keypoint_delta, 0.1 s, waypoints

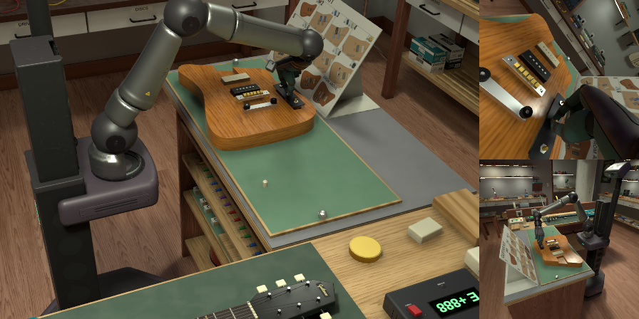R 164 886 1594, 16 98 13, -45 -4 89, 0, tips 15 38 124, 16 55 125, 6 45 63, -11 43 56, -22 42 51. Base. Camera 1831, 1 58 81, 100 -2 0

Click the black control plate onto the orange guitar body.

R499500499t501508497i501493497m500500500r500500500l501500500 B500500500
